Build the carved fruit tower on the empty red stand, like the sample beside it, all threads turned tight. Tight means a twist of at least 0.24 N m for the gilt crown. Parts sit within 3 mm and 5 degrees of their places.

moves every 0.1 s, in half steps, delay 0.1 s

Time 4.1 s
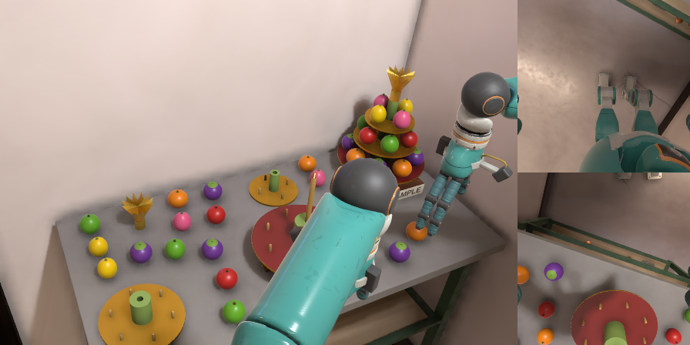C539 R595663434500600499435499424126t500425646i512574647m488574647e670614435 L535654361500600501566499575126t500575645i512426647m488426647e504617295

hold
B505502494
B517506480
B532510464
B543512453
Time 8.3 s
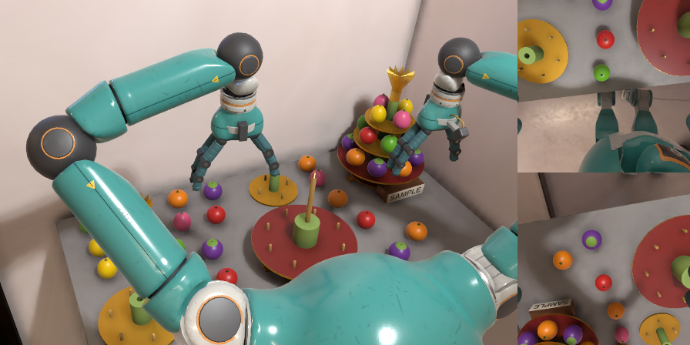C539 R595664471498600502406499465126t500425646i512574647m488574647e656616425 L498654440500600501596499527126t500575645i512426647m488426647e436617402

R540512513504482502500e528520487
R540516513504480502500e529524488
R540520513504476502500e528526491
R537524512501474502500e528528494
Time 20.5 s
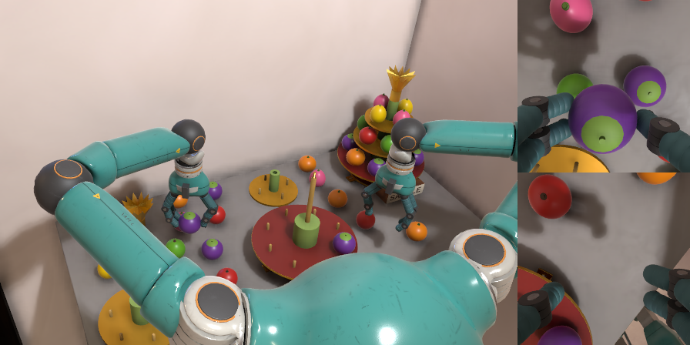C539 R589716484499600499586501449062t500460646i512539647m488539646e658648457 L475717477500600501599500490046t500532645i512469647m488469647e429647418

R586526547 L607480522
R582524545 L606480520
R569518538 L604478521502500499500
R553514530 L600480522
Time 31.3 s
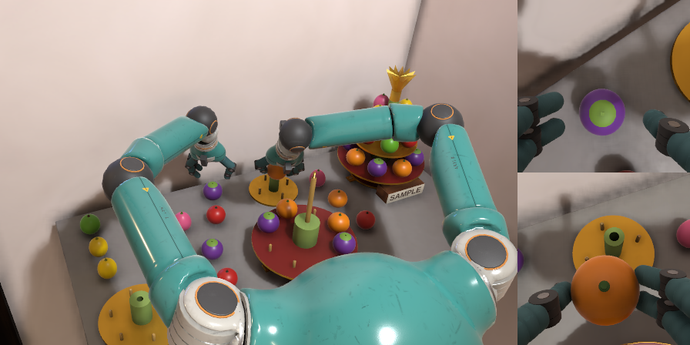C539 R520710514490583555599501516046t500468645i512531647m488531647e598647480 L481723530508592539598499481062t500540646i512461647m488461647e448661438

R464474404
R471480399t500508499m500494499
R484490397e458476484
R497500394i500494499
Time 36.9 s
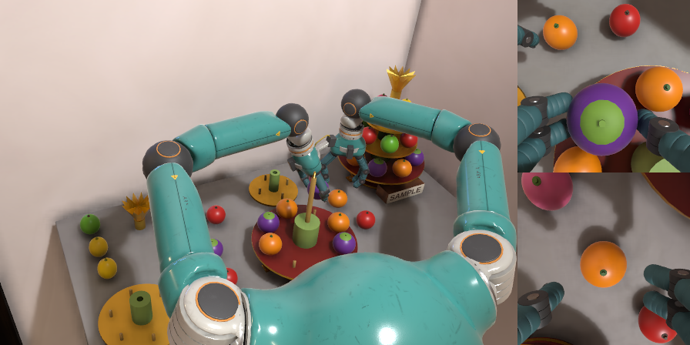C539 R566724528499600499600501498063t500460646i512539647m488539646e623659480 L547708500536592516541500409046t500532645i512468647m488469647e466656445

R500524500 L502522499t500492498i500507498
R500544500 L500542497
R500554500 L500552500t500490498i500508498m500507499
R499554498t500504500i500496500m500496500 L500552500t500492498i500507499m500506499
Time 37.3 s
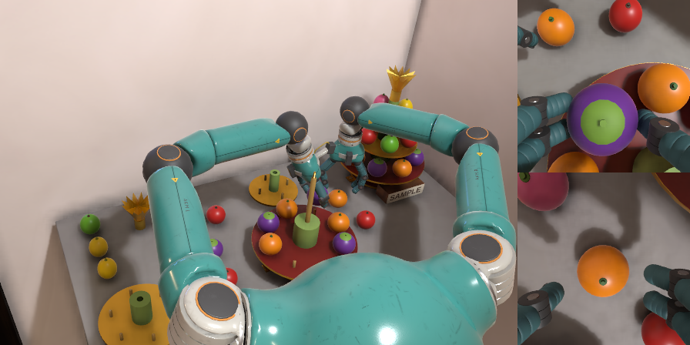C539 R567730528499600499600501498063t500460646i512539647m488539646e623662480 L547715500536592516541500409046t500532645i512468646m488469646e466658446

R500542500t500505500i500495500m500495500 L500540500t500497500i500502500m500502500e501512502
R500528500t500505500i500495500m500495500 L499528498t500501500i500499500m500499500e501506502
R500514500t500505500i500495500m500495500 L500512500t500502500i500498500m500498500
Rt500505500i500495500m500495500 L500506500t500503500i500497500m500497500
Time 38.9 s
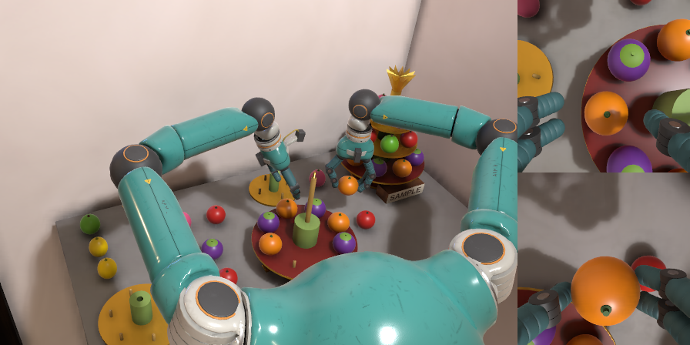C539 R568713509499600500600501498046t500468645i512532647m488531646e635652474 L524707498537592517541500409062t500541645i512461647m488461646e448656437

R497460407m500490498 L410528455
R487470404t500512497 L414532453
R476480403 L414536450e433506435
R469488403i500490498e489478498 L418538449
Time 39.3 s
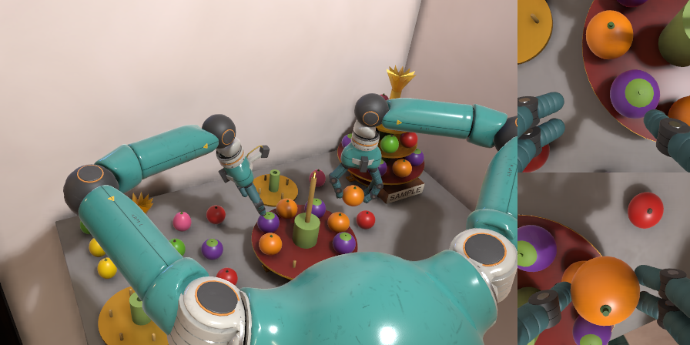C539 R567707491499600500600501498046t500468645i512531647m488531646e639648471 L506712489537592517541501409063t500541645i512461647m488461646e435658427

R463496402 L420538448
R459502406 L424536453
R455510411 L434532460
R454514417 L450524470
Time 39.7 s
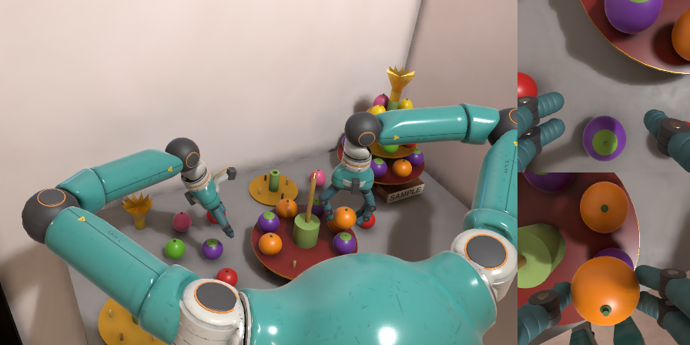C539 R558707469500600500600500498046t500468645i512532647m488531646e634645473 L489721479536592517541501409063t500541645i512461647m488461646e422660412

R459514430 L473512485
R468510449 L494504495
R484506472
hold
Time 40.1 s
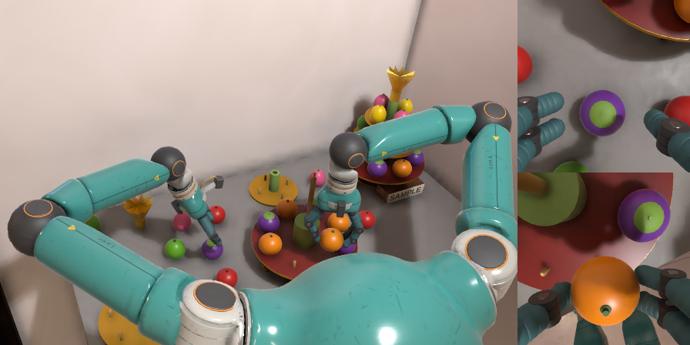C539 R550709456500600500600500498046t500468645i512532647m488531646e623644477 L484723476537592517541500409063t500541645i512461647m488461646e419661406

L500500500
L500500500501500502500
hold
hold
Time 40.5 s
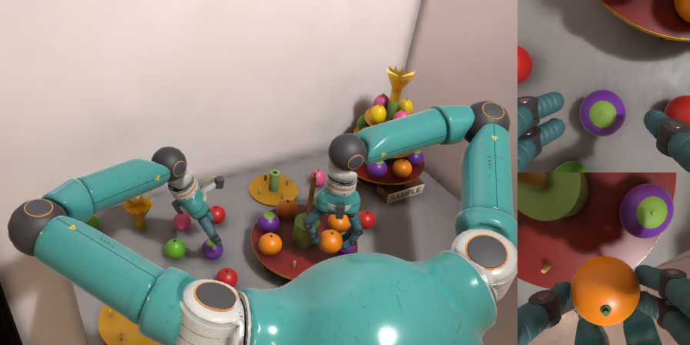C539 R550709456500600499600500498046t500468645i512532647m488531646e622644477 L484723476536592517541501409063t500541645i512461647m488461646e419661406

R498522501 L500524500
R497544500e493516508 L500548500
R497552500 L500556500
R500550500t500509498i500492498m500492498 L498552501t500496500i500504500m500504500
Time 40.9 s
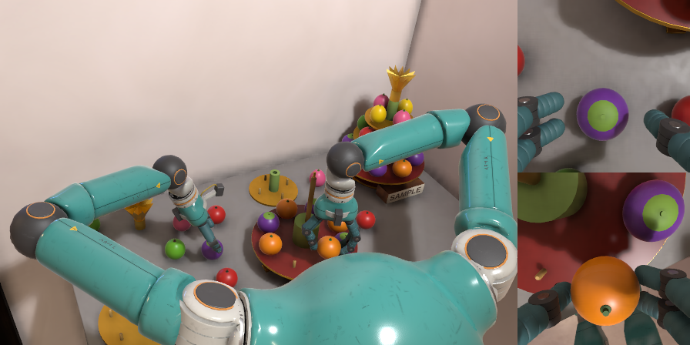C539 R550715456500600499600500498046t500468645i512532647m488531646e621646478 L484730476536592517541501409063t500541645i512461647m488461646e419663406

R502540499t500503500i500497500m500497500 L499544498t500495500i500505500m500505500
R500528500t500499500i500501500m500501500 L502530499t500495500i500505500m500505500
Rt500498500i500502500m500502500 L500514500500500500500t500495500i500505500m500505500
R500504500t500497500i500504500m500504500 Lt500495500i500505500m500505500
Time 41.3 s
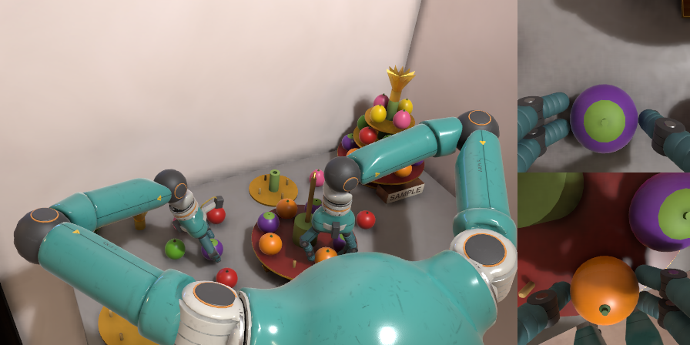C539 R550723455500600499600500498049t500466646i512533647m488532647e620651479 L484738476536592517541501409053t500536645i512466647m488466646e419667407

Rt500496500i500504500m500504500 Li500503500m500503500
R500498500t500496500i500504500m500504500 L500498500t500487497i500510498m500510498
R500488500t500497500 L500488500t500478493i500517496m500516496
R501476502m500502500 L502474499t500477493i500518496m500517496
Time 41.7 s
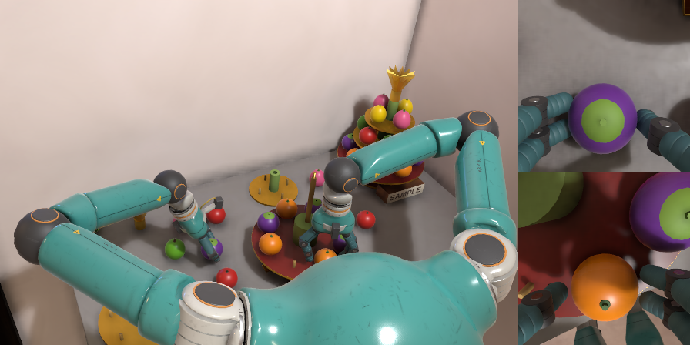C539 R550723455500600499600500498057t500462646i512537647m488536646e620651479 L484738476536592517541501409046t500532645i512469646m488469646e419667407

R506464508 L506460495500504500500t500480494i500517496e499474496
R511456517 L512452489500508500500t500483496i500515497m500515497
R521454534 L522442476500514500500t500485496i500513497m500513497
R533456550 L535438463500518500500t500486497i500512498m500511498
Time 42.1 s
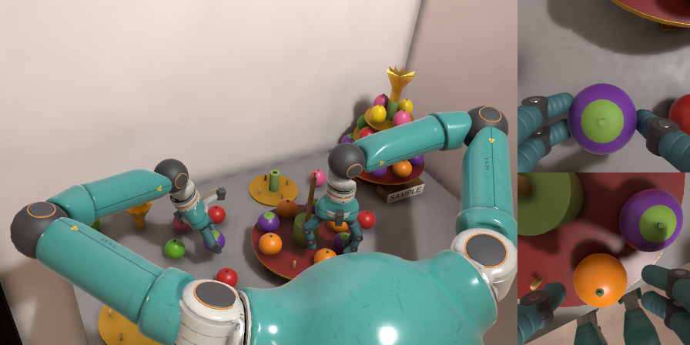C539 R552715458500600499600500498059t500461646i512537647m488538646e623647478 L486729474536592515537501407045t500531645i512469646m488470646e419663407

R541458564 L545434453500522500500t500487497i500511498
R547462575 L553434447498524501500i500510498m500510498
R551472580 L564440452497524500500t500488497
R552484581e547498476 L574452459499524498500m500509498
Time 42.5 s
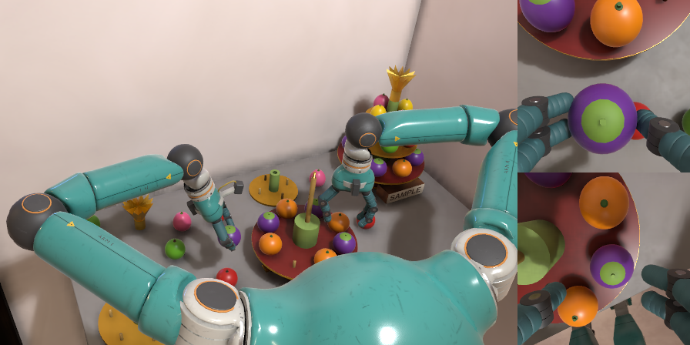C539 R561706473499600499600501498059t500461646i512537647m488538646e635645473 L496714463538592509521501402046t500532645i512469646m488469646e419657406

R553500583 L587466469500524500500i500509498e529482548
R552514581 L596478477500524500500e544484564
R551530580 L600490489499524498500e557494575
R548542576 L595500496499522498500
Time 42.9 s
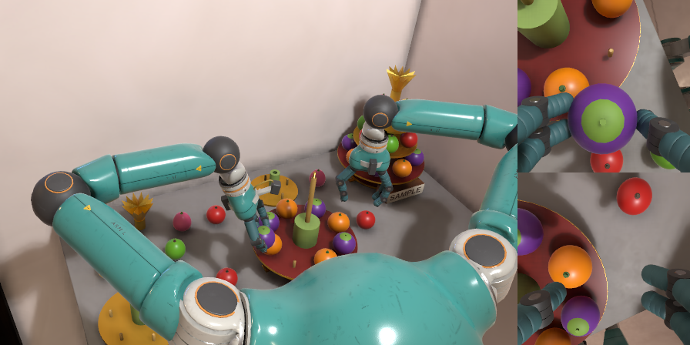C539 R572707491499600499600501498059t500461646i512537647m488538646e643647469 L516708456539592502502501400046t500532645i512469646m488469646e426654416

R543550570 L578504501500518500500
R539558558 L560506502500514500500
R527558539 L534504502
R515550523
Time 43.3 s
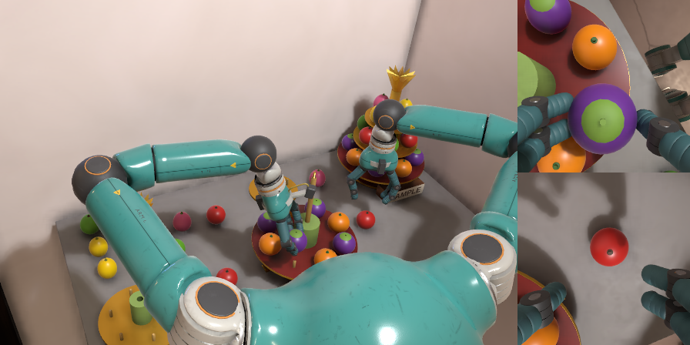C539 R582718505499600499600501498059t500461646i512537647m488538646e646652468 L532709456539592496490500401046t500532645i512469646m488469646e438655430

R504528509
hold
hold
R500500500
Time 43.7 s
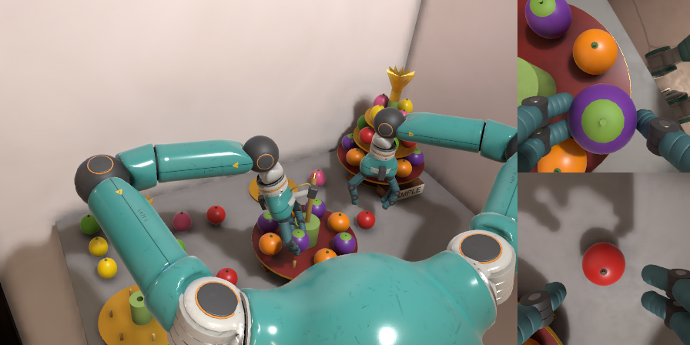C539 R583724507499600499600501498059t500461646i512537647m488538646e646655469 L532709456539592496490500401046t500532645i512469646m488469646e439655430

L500504500
L499522498
L500542497
L500550497e501522504
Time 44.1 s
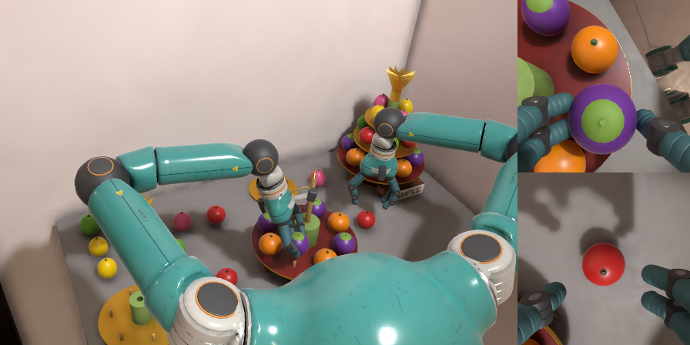C539 R583724507499600499600501498059t500461646i512537647m488538646e646655469 L532712456539592496490500401046t500532645i512469646m488469646e439656430

L500548500t500491499i500507499m500507499e500518503
L500540500t500497500i500503500m500502500
L500528500t500501500i500499500m500499500
L500514500t500502500i500498500m500498500
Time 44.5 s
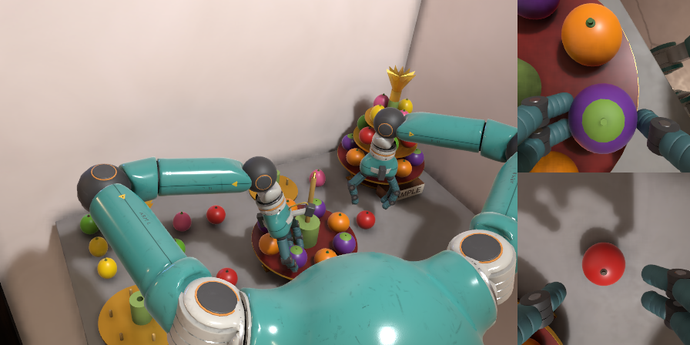C539 R583724507499600499600501498059t500461646i512537647m488538646e646655469 L532722455539592496490500401047t500533646i512469647m488469647e439661431

Lt500503500i500497500m500497500
Lt500504500i500496500m500496500
L500498500t500504500i500495500m500495500
L500488500
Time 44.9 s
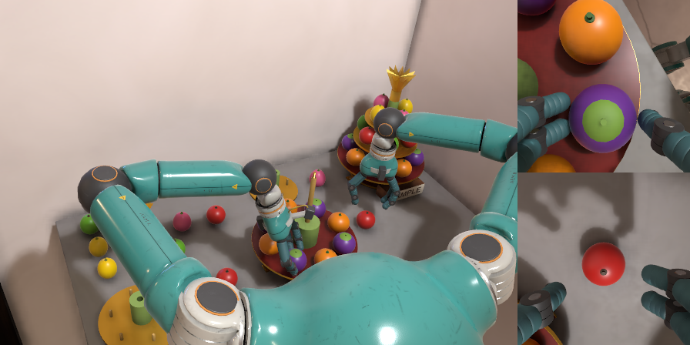C539 R583724507499600499600501498059t500461646i512537647m488538646e646655469 L532723455539592496490500401056t500537646i512464647m488464647e439662431

L498474501
L493460498t500501500
L484452495500496500500t500499500i500501500m500501500
L458458484500492500500t500493499i500505499m500505499
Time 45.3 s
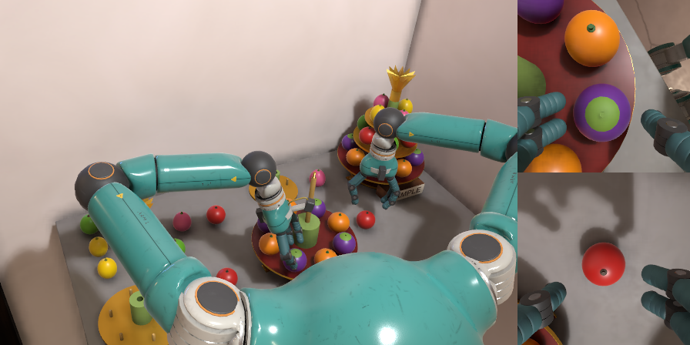C539 R583724507499600499600501498059t500461646i512537647m488538646e646655469 L531716455539592497490501400059t500538646i512462647m488463646e438659431

L431470475500490500500t500497500i500503500m500503500
L412486467499486498500t500492499i500506500m500506500e429482413
L405496464500486500500t500502500i500500501m500500501
L402502464500486500500i500499500
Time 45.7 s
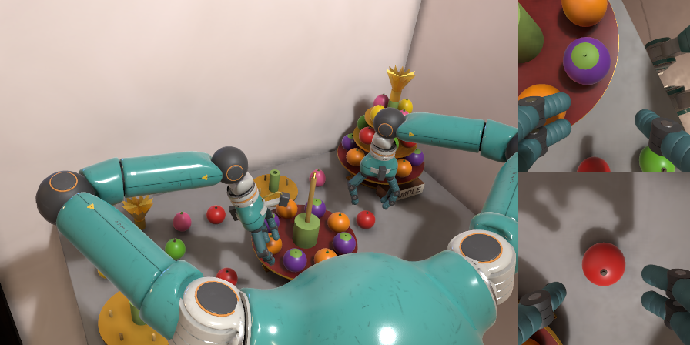C539 R583724507499600499600501498059t500461646i512537647m488538646e646655469 L515711450540592501500501400048t500532645i512467647m488467646e427655417

L401506465498486501500m500498500
L401510465498486501500
L402512464500486500500
L402512464500486500500
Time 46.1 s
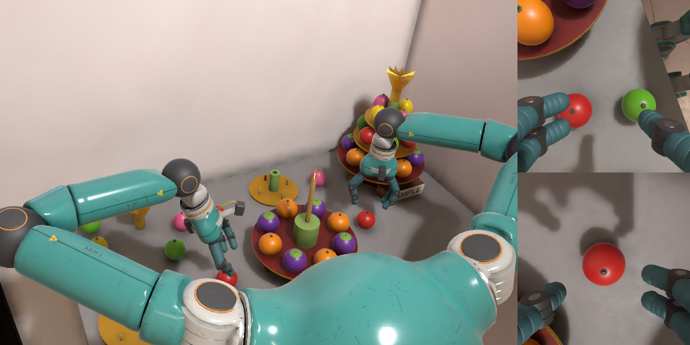C539 R583724507499600499600501498059t500461646i512537647m488538646e647655469 L493712442539592505511501401053t500536645i512466647m488466647e415654393

L402510464498484501500
L403510466498484501500
L402512467500486500500
L403512466500486500500
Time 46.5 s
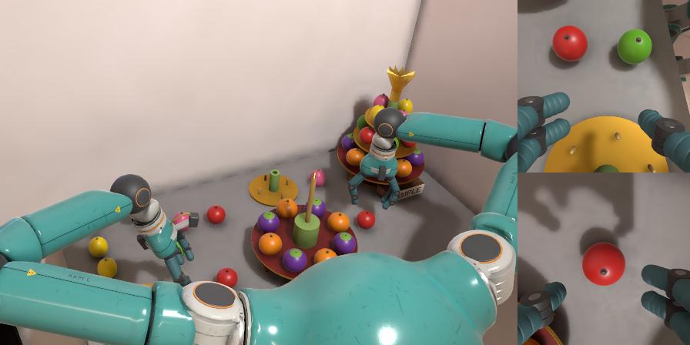C539 R583724507499600499600501498059t500461646i512537647m488538646e647655469 L471715435539592510522501402054t500536645i512465647m488466647e412650367

L407510467498486501500
L422508474500488503500e516488445
L441508479500492503500e511496462
L467504490500496500500
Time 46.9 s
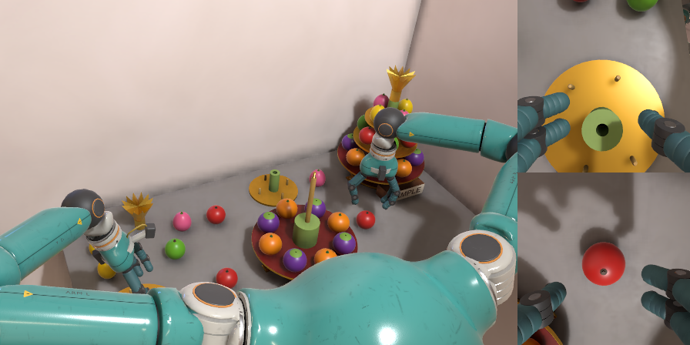C539 R583724507499600499600501498059t500461646i512537647m488538646e647655469 L451717428537592514532501405054t500536645i512465647m488466647e416645348

hold
L500500500
hold
L500504500
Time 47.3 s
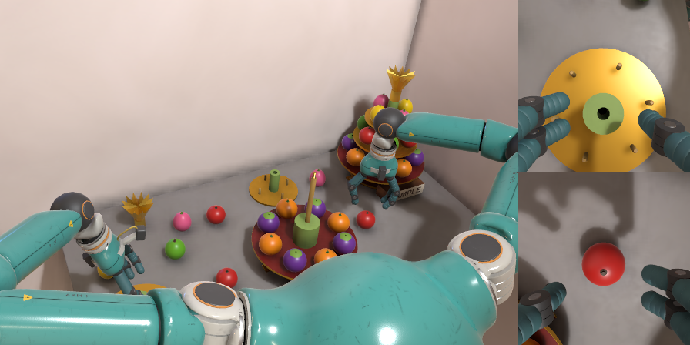C539 R583724507499600499600501498059t500461646i512537647m488538646e646655469 L449717428537592514532501405054t500536645i512465647m488466647e416645348

L500522500
L500542500
L500550500
L500548500t500496500i500504500m500504500
